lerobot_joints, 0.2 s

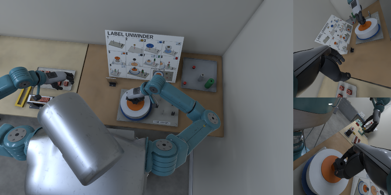R joints 47 45 -55 124 79 -72 -27, 334 -99 127, -1 0 -100, -3 100 0, 24, tips 13 20 124, 15 74 125, 6 44 70. L joints 68 86 -68 136 83 -51 3, 356 257 203, 0 0 -100, -67 75 0, 43, tips 15 -18 124, 21 -76 126, 4 -75 126. Torso joints 372. Base. Camera 34 -185 1077, 32 3 -95, 10 -100 0
{"right_j1.pos": 47.0, "right_j2.pos": 45.1, "right_j3.pos": -55.0, "right_j4.pos": 124.1, "right_j5.pos": 78.7, "right_j6.pos": -72.1, "right_j7.pos": -27.2, "right_grip.pos": 25, "right_thumb_x.pos": 12.8, "right_thumb_y.pos": 20.3, "right_thumb_z.pos": 124.2, "right_index_x.pos": 14.6, "right_index_y.pos": 74.1, "right_index_z.pos": 125.1, "right_middle_x.pos": 6.3, "right_middle_y.pos": 43.7, "right_middle_z.pos": 69.5, "left_j1.pos": 68.1, "left_j2.pos": 85.8, "left_j3.pos": -68.3, "left_j4.pos": 136.3, "left_j5.pos": 83.5, "left_j6.pos": -51.2, "left_j7.pos": 2.6, "left_grip.pos": 45, "left_thumb_x.pos": 14.8, "left_thumb_y.pos": -17.8, "left_thumb_z.pos": 124.4, "left_index_x.pos": 21.2, "left_index_y.pos": -75.8, "left_index_z.pos": 125.5, "left_middle_x.pos": 3.8, "left_middle_y.pos": -75.4, "left_middle_z.pos": 125.9, "t1.pos": 372.1, "forward.pos": 0.0, "left.pos": 0.0, "turn_left.pos": 0.0}

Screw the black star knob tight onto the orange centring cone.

{"right_j1.pos": 43.3, "right_j2.pos": 47.2, "right_j3.pos": -53.8, "right_j4.pos": 130.5, "right_j5.pos": 66.1, "right_j6.pos": -69.4, "right_j7.pos": -7.2, "right_grip.pos": 9, "right_thumb_x.pos": 16.9, "right_thumb_y.pos": 46.7, "right_thumb_z.pos": 117.4, "right_index_x.pos": 18.0, "right_index_y.pos": 47.1, "right_index_z.pos": 117.6, "right_middle_x.pos": 6.3, "right_middle_y.pos": 43.7, "right_middle_z.pos": 66.5, "left_j1.pos": 68.1, "left_j2.pos": 85.7, "left_j3.pos": -68.3, "left_j4.pos": 136.3, "left_j5.pos": 83.4, "left_j6.pos": -51.3, "left_j7.pos": 2.7, "left_grip.pos": 44, "left_thumb_x.pos": 14.9, "left_thumb_y.pos": -17.8, "left_thumb_z.pos": 124.4, "left_index_x.pos": 21.0, "left_index_y.pos": -75.3, "left_index_z.pos": 125.5, "left_middle_x.pos": 3.8, "left_middle_y.pos": -75.5, "left_middle_z.pos": 125.8, "t1.pos": 372.1, "forward.pos": 0.1, "left.pos": -0.1, "turn_left.pos": 0.0}
